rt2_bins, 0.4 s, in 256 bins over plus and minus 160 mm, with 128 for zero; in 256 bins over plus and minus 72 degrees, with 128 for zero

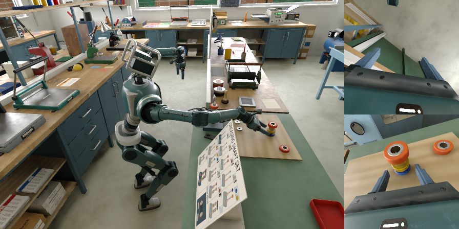R 690 -476 42, 75 -38 -54, -45 -89 -1, 69. L 413 284 162, 0 0 -100, 0 100 0, 110. Base. Camera -134 -1245 807, 24 81 -54, 95 -31 -4

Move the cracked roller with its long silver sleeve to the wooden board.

0 108 160 166 128 128 128 90 128 128 128 128 128 128 0 128 128 128
